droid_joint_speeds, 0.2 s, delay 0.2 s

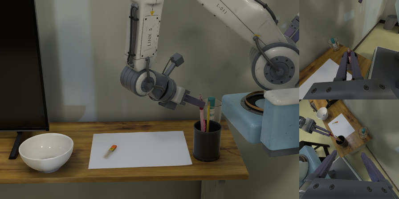R joints -28 -6 145 62 27 115, 518 52 760, 18 55 -82, 67 -67 -31, 80. L joints 70 39 135 47 64 6, 487 284 652, 42 -75 -50, -87 -49 1, 10. Torso joints 426. Camera -485 627 1105, 90 -19 -40, -21 -98 -1

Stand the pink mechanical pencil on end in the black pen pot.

[0.00, 0.00, 0.00, 0.00, 0.00, 0.00, 0.00, -0.01, 0.30, -0.08, 0.11, -0.14, -0.20, 0.91, 0.000]
